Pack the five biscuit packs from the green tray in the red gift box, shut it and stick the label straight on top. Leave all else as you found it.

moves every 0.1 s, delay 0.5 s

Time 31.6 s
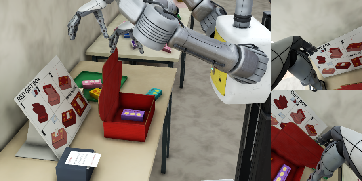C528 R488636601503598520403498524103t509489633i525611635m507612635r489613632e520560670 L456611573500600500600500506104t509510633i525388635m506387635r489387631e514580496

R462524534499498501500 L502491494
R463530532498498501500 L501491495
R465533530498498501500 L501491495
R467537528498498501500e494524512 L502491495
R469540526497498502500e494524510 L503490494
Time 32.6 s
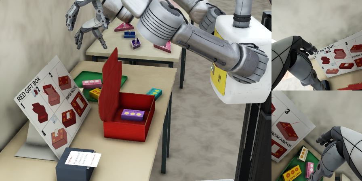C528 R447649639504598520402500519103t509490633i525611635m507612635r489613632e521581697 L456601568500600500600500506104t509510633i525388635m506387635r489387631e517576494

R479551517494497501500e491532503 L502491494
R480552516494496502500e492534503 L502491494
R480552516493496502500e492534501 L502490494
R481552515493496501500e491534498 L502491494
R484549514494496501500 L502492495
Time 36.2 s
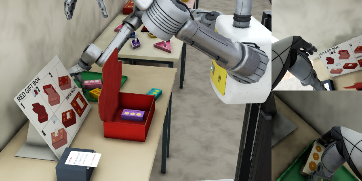C528 R418717664499600500400499505095t510495633i525608636m507606635r489606631e512626703 L457589562500600500600500506104t509510633i525388635m506387635r489387631e521572492

R525450491500505493500t500515502
R527450489500505493500t500516502i500495500r500499500
R529451488500505494500t500516502e513468501
R530452486500504494500t500516502e513468499
R531453485500504494500t500516502i499495500e513471499
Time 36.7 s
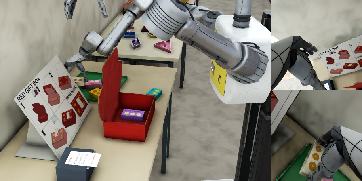C528 R423699663504600499401504510095t509495633i525607636m507605635r489605631e515611706 L457589562500600500600500506104t509510633i525388635m506387635r489387631e521571492

R532454483500503495500t500516502e512475499
R533455481500503496500t500516502e512475498
R534456480500503496500t500516502e511476496
R535459478500503496500t500516502e510477495
R535460475500503496500t500516502e509478493
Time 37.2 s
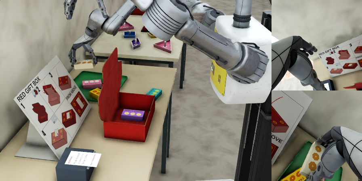C528 R437673657514599497403514519095t509495633i525607636m507605635r489605631e523594708 L457589562500600500600500506104t509510633i525388635m506387635r489387631e521572492

R536463473t500516502i500496500e507478491
R538466470501502498500t500516502
R539469467t500516502
R539474464500501498500t500516502
R539481461500501499500t500516502
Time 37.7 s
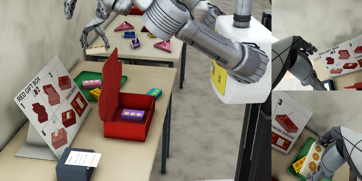C528 R454650648520598495405521525095t509495633i525607636m507605635r489605631e531582708 L457589562500600500600500506104t509510633i525388635m506387635r489387631e521572492

R539488458t500516502e496478476
R537497455t500516502e492479471
R535506454501500500500t500516502e487482467
R531517455501500501500t500516502e482487464
R526527456500500502500t500516502i499496500e478492461
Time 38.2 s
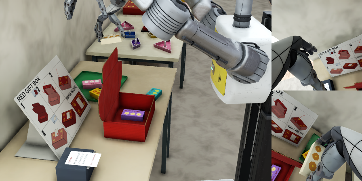C528 R472635634522597495407522528095t509495633i525607636m507605635r489605631e535571704 L457589562500600500600500506104t509510633i525388635m506387635r489387631e521572492

R520537461500499503500t500516502e474499460
R516544466500499503500t500516502e470506460
R511549471500498504500t500516502e468514461
R506552476500498504500t500516502e467522463
R502555482500498505500t500516502e467530468
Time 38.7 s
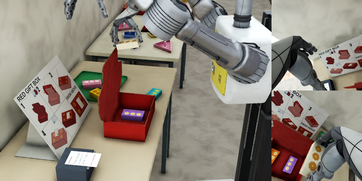C528 R492634610521598496407521529095t510495633i525607636m507605635r489605631e530561689 L457589562500600500600500506104t509510633i525388635m506387635r489387631e521572492

R498557488500498505500t500516502i500496500e468536472
R496558494500497506500t500516502i500496500e469541478
R494557498500497507500t500516502e472545483
R492557501500497507500t500516502e475549487
R491554504500497507500t500516502e480548490
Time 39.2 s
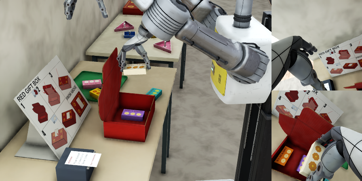C528 R498656592514599498405514527095t510495633i525607636m507605635r489605631e515565668 L457589562500600500600500506104t509510633i525388635m506387635r489387631e521572492

R494535504500498505500t500516502i499496500e488531496
R499514502t500516502
Rt500516502
Rt500516502
Rt500516502
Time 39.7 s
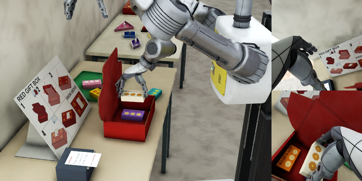C528 R495686589504600500403504522095t510495634i525607636m507605635r489605631e499587655 L457589562500600500600500506104t509510633i525388635m506387635r489387631e521572492

Rt500516502
R500501501t500516502 L501501501
R500501502t500516502i500497500m500499501
R500500502t500516502
Rt500516502
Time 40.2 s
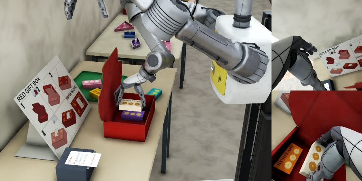C528 R493695590500600500402500521095t510495634i525607636m507605635r489605631e496595654 L457589562500600500600500506104t509510633i525388635m506387635r489387631e521572492

Rt500516502
Rt500516502
R501510500t500516502
R501530500t500516502
R502543500t500516502
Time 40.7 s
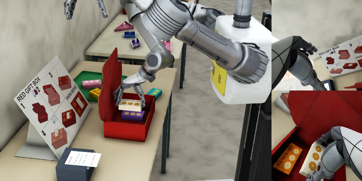C528 R493695590500600500402500521095t510495634i525607636m507606636r489605631e496595654 L457589562500600500600500506104t509510633i525388635m506387635r489387631e521572492

R502542501t500516502i499496500e491548503
R501534501t500516502e494544509
R501525501t500516502e497537512
R502518500t500509502i500498501m500499500r500499500e499527508
R501511500t500501500i501500500m500499500r500499500e500516506
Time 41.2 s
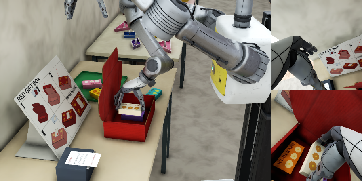C528 R493702590500600500402500521095t510495634i525608636m507606636r489605631e495600653 L457589562500600500600500506104t509510633i525388635m506387635r489387631e521572492

R501507500t500499500i500501500m500501500r500501500
R501505500
Rt500501500m500502500r500502500
Rt500501500i500499500m500502500r500502500
Rt500500501m500503500r500502500
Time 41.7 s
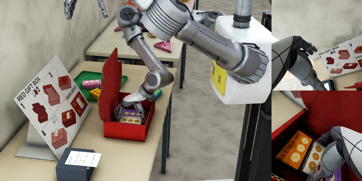C528 R493717590500600500402500521096t509495634i525608636m507606636r489605631e492622656 L457589562500600500600500506104t509510633i525388635m506387635r489387631e521572492

Rm500502500
Ri500499500r500501500
R502497501
R502485501
R502470500t501504501
R502456500501499500500t501505501e504459506
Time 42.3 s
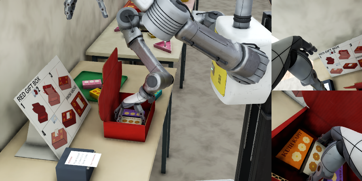C528 R493718590499600500402500521101t509491633i525608636m507609636r489608631e492624656 L457589562500600500600500506104t509510633i525388635m506387635r489387631e521572492

R504447501504498499500t501504501i500507498m500499499r500497500e507448502
R506444501508497498500t500503501m500495499r500494500e510443497
R508445501510496497500m500492500r500491500e513444496
R508446503511495497500m500490500r500495500e517443497
R508446505510495497500m500495500r500495500e521444501
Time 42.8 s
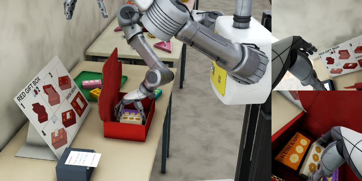C528 R493712590500600500402500521103t509489633i525606637m507609636r489609631e492620657 L457589562500600500600500506104t509510633i525388635m506387635r489387631e521572492

R507446507510494496500m500495500r500496500e531433501
R506446510509494496500t500505501i500497501m499500500r500501500e541428503
R504446512508494496500t500501500i500499500m500499500r500499500e541441512
R502447515507494496500t501504500i500496501m500498500e536459524
R498449520506493496500t501505500i500494500e533472533
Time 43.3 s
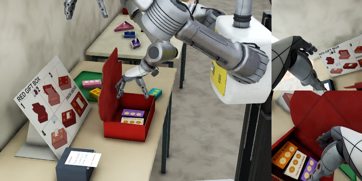C528 R496683592503599512401501515099t509492634i525613635m507601636r489601631e498592657 L457589562500600500600500506104t509510633i525388635m506387635r489387631e521572492

R494453525505493496500t501509500i500494499e530482539
R489458531504493496500t501509500i500495499e527491543
R484467535503493496500t501503500i501494499e523500545
R479479539502492497500t500502500i501497500e519510545
R474492541501492497500t500501500i500496500
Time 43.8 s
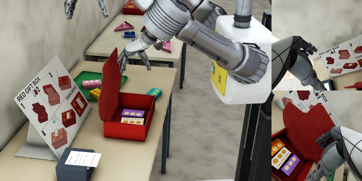C528 R498654598507596527400506504091t509495634i524607636m506598635r489598631e516562662 L457589562500600500600500506104t509510633i525388635m506387635r489387631e521572492

R471506542500492497500t500504500i499500500m500499500
R470518541500492497500t500499500i500500499m500501500
R471527538499491498500t500501500i500499500m500499500
R473533534497491498500t500499500m500501500
R476538530496490499500e504528525
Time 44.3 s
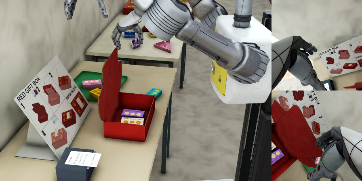C528 R491634615509594534401513491076t511504634i525598636m506596635r489597631e530559685 L457589562500600500600500506104t509510633i525388635m506387635r489387631e521572492

R477542527496490499500
R479545524495490499500
R480548522494490499500
R482549519493489500500
R484550517491489500500e501525513
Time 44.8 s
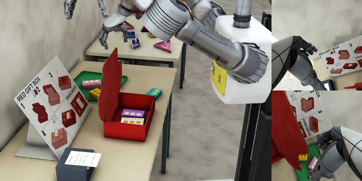C528 R475644636510594533405519475074t511506634i525596635m506596635r489597631e533574705 L457589562500600500600500506104t509510633i525388635m506387635r489387631e521572492

R487552515491489501500
R488553513490488501500
R489554511489487501500
R490554510488488502500
R492555509488488503500e489524499
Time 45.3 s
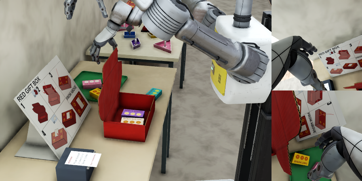C528 R463667649507596526412518456074t511506634i525596636m506597635r489597631e535589715 L457589562500600500600500506104t509510633i525388635m506387635r489387631e521572492

R494545507490490502500e486516494
R497523502494494501500e491506495
Re495502497
R502500497
hold
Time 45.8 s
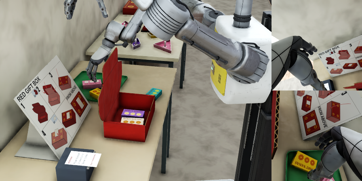C528 R456695656502600509424508436074t511506634i525596636m506597635r489597631e534603720 L457589562500600500600500506104t509510633i525388635m506387635r489387631e521572492

R502506497
R501516496500501500500
R501522496t500501500i500498500m500497500r500497500
R501521497500501501500t501505500i500494500m500493500r500493500
R501516498t501508500i500491500m500490500r500491500
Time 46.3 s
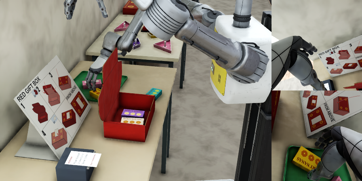C528 R454706658500600500431500428074t511506634i525596636m506597635r489597631e531607719 L457589562500600500600500506104t509510633i525388635m506387635r489387631e521571492

R502511499t502510500i500490500m500490500r500490500
R502507499t502510500i500496500m500495500r500495500
R501504499t500503500i500495500m500495500r500495500
R501503499t500499500i500499500m500499500r500495500
Rt500504499i500496499m500498499r500494500
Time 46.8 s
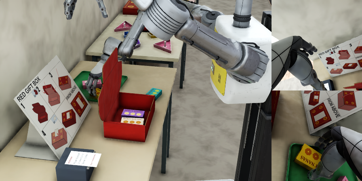C528 R454714657500600500430500429070t511507634i525593636m506593635r489594631e530615719 L457589562500600500600500506104t509510633i525388635m506387635r489387631e521571492

Rt501511498i500495499m500498499r500499500
Rt501514498i500494499m500497499r500499500
Rt500512499
Rt501513499i499492500m500495500
Rt501513498i499492499
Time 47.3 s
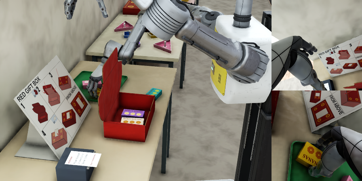C528 R454717657499600500430499429053t513515634i525584636m506584636r489584631e529618720 L457589562500600500600500506104t509510633i525388635m506387635r489387631e521571492

R502501498t500513498
R503501497t500513498
Rt500513498i500493499m500496499
Rt500513498r500498499
Rt500513498
R501500499t500513498
R501491500t500513498r500499500
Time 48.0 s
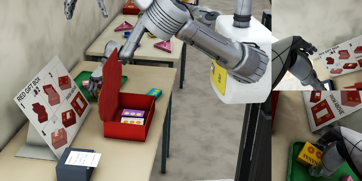C528 R454718657499600500430499429049t513517634i524582635m506583635r489583632e530619720 L457589562500600500600500506104t509510633i525388635m506387635r489387631e521571492

R500479500501500499500t500513498e496473493
R498466499503500498500t500513498e496461490
R497457497504501498500t500513498e498461490
R498451495506502498500t500513498e501463491
R499446493507503498500t500513498e503464491
R500444491507503498500t500513498e504465490
R502443490507502497500t500513499e504468490
